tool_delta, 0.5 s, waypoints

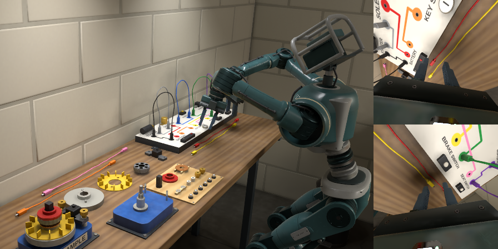R 252 622 1943, 2 95 30, -59 -23 78, 35. L 119 620 1721, -29 95 -16, 94 25 -22, 36. Base. Camera 1523, 2 34 94, 100 -6 0

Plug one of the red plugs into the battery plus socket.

R425531540505453450500 L450498533501452538500
